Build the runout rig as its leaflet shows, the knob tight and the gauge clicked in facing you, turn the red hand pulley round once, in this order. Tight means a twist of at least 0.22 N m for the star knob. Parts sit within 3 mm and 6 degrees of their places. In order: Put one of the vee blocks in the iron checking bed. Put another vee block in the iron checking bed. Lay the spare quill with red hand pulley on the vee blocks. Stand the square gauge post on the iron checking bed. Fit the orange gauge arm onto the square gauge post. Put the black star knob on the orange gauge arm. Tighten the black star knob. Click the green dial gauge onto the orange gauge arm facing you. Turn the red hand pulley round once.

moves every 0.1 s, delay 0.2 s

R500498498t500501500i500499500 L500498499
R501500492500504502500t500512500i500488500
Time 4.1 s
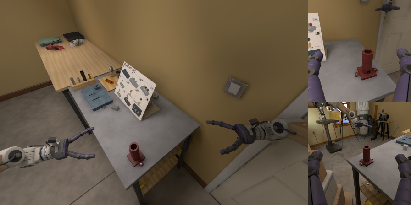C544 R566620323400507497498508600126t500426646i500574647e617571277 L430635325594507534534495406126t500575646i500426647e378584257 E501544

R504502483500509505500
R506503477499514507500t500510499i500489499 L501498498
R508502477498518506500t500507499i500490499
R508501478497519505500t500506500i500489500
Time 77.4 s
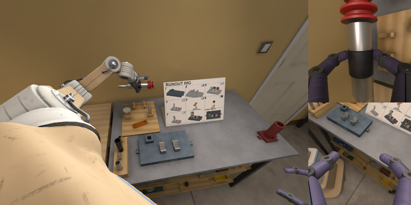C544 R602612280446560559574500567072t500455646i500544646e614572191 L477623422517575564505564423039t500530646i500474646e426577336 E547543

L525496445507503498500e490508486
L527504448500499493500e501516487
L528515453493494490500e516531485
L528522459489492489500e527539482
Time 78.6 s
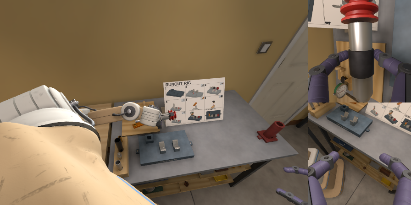C544 R602613280446560559574500567072t500455646i500544646e614572193 L510640366520575563516561422039t500531646i500475646e431595324 E547543

L530522454495501502500
L526521460496500502500
L518521471496500501500
L509520484
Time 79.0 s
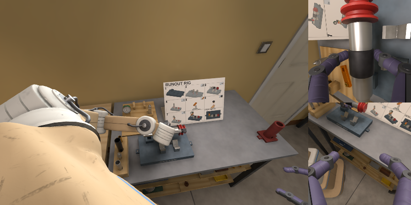C544 R601613280446560559574500567072t500455646i500544646e613572193 L520649351518579559514557419039t500531646i500475646e445598326 E547543

L502512494
hold
hold
hold
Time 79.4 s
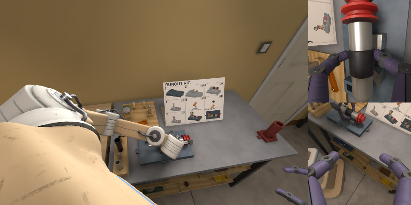C544 R601613281446560559574500567072t500455646i500544646e613572193 L527660342516581556514554417039t500531646i500475646e453598326 E547543

L496497497499499503500
L493501497499498505500
L493504497499498505500
L496505499
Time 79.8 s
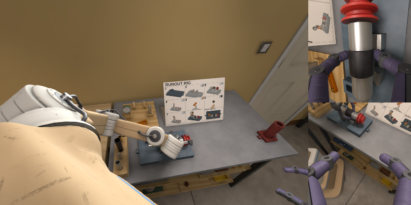C544 R601613280446560559574500567072t500455646i500544646e613572193 L527660342516582556513554417039t500531646i500475646e453599325 E547543

L499505498
L499505498
L500501498
hold
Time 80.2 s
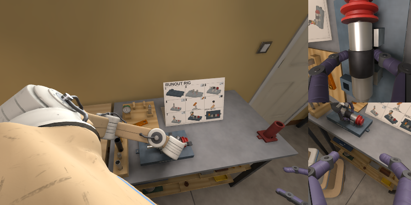C544 R601613281446560559574500567072t500455646i500544646e613572193 L524664342510583555512553416039t500531646i500475646e454601323 E547543

Lt500467487
hold
L499501498t500475491i500530488
Lt500492498i500511497
L499500499t500502500i500501500
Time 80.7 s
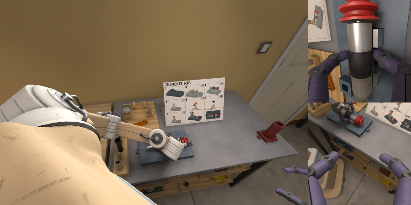C543 R601613281446560559574500567072t500455646i500544646e613572193 L525665342510583555512554417039t500530646i500474646e455600324 E547543

Lt500505500i500499500
Lt500506500i500497500
Lt500512500i500488500
Lt500507501i500487500
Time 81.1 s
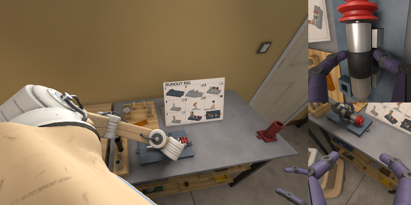C543 R602613281446560559574500567072t500455646i500544646e613572193 L525665342510583555512554417044t500531646i500471647e455600324 E547543

Li500492500
Lt500499500i500498500
Li500501500
hold
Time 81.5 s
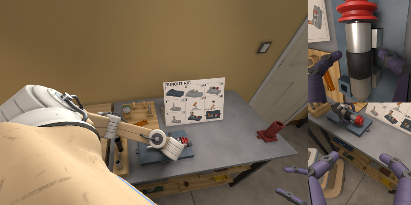C543 R601613281446560559574500567072t500455646i500544646e613572193 L525666342510583555512554416063t500541646i500461647e455600324 E547543

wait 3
L499499500
L499500500
hold
L499499500
hold
hold
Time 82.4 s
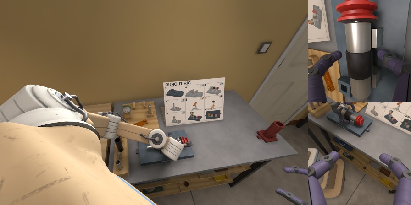C543 R601613281446560559574500567072t500455646i500544646e613572193 L525666342510583555512554416062t500539646i500460647e455600324 E547543

L498489494
L497478489t500495500i500505500
L495468487500498499500
L492463492501495497500t500495500i500505500
L487463509502486492500t500495500i500505500
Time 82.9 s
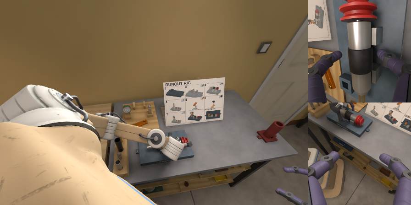C543 R601613281446560559574500567072t500455646i500544646e613572193 L524662340511583555512553416061t500538646i500461647e453601323 E547543

L482467527502478487500i500505500
L479477538503474484500t500493499i500510498
L477488541503473483500t500499500i500503500
L477495543504472482500
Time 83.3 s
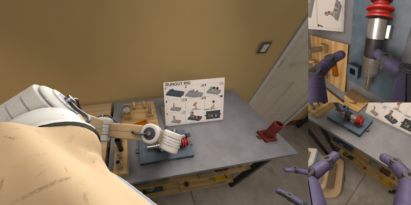C543 R602613281446560559574500567072t500455646i500544646e613572194 L521649342510582557527553419049t500533646i500467647e447602322 E547543

L478498541503472482500
L478499541503472483500
L478498541503472483500
L478498540504472483500
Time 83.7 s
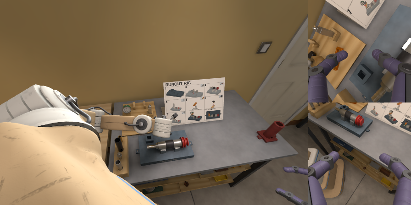C543 R602613281446560559574500567072t500455646i500544646e613572193 L512645358506578563566544439043t500530646i500471647e440596327 E547543

L478498540504472483500
L478498541503472482500
L479500540503474483500e506509492
L481506536503478486500e512512490
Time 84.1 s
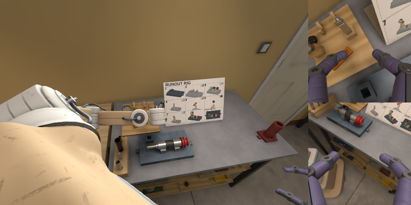C543 R602613281446560559574500567072t500455646i500544646e613572193 L502645378498574567595523478043t500531646i500471647e436594328 E547543

L485511532503482489500
L490517524502490494500
L496519515
L499513506501500500500
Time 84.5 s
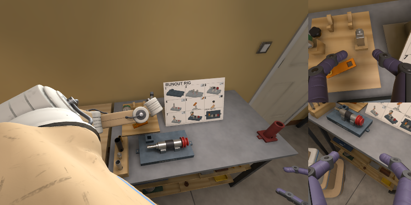C543 R602612281446560559574500567072t500455646i500544646e613572193 L494648393491574567599502511043t500531646i500471647e440599323 E547543

hold
hold
hold
hold
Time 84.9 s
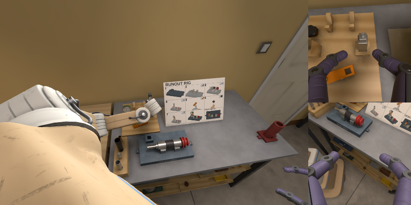C543 R602612281446560559574500567072t500455646i500544646e613572193 L493653398490573567599500514043t500531646i500471647e443600322 E547543

hold
hold
L500498498
hold
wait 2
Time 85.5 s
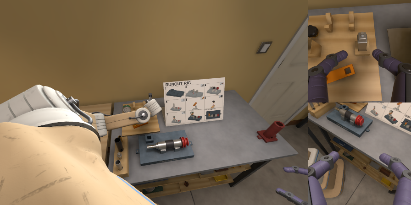C543 R602612281446560559574500567072t500455646i500544646e613572193 L493653397490573568599500514043t500531646i500471647e443600322 E547543

L501507507
L501515515i500501500e521505497
L501518518t500495499i500508498
L500516516t500497500i500502500
L499514513501500499500t500494499i500509498
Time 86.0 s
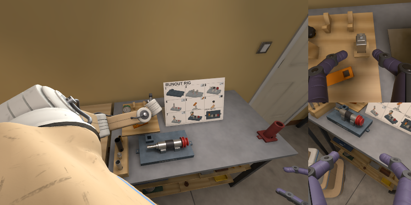C543 R602612281446560559574500567072t500455646i500544646e614572193 L494657401490573567599501514043t500531646i500471647e446601322 E547543

L498512511t500500501i500498501
L498507506
L499501502500500500500
L499499499
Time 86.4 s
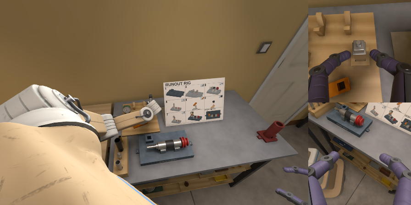C543 R601613281446560559574500567072t500455646i500544646e613572193 L494664407490573568599500514032t500526645i500477646e452602322 E547543

Lt500494500i500505500
hold
Lt500494500i500505500
Lt500494500i500505500
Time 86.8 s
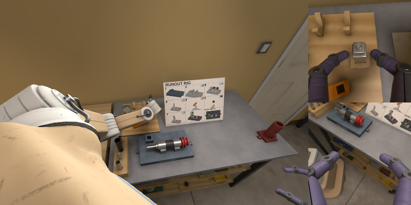C543 R601613281446560559574500567072t500455646i500544646e613572193 L493664408490573568599500514036t500526646i500474647e453602322 E547543

Lt500494500i500505500
Lt500494500i500505500
Lt500499500i500505500
Lt500494497i500509497
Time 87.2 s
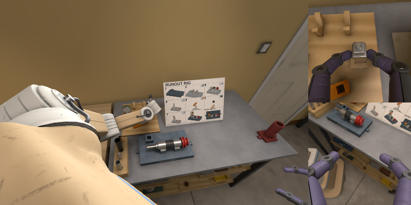C543 R601613281446560559574500567072t500455646i500544646e613572193 L493664408490573568599500514021t500518647i500481647e453602322 E547543

Lt500483492i500524489
Lt500472486i500536479
Lt500471484i500539476
hold
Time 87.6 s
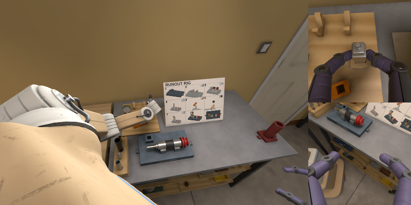C543 R601613281446560559574500567072t500455646i500544646e613572193 L493664408490573568599500514017t500517646i500483647e453602322 E547543

Lt500472485
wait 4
L499497499
hold
hold
L499486499
L499476498
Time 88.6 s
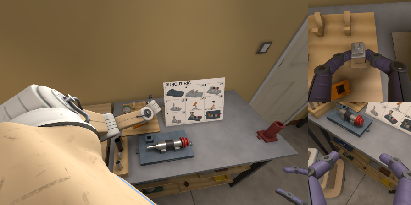C543 R601613281446560559574500567072t500455646i500544646e613572193 L493665408490573568599500514015t500515645i500483646e453602322 E547543

L499468497500502500500
L500468493500505500500
L500475484500513500500
L500482475500520500500e467505483
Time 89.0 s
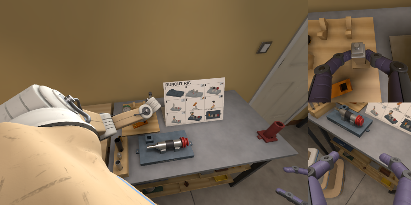C544 R601613281446560559574500567072t500455646i500544646e613572193 L493659407490573568599500514015t500515645i500483646e450601322 E547543

L499490470500524500500e466506477
L499492469500526501500e469505475
L500495469500527501500e474504475
L501495469501527500500e476501478
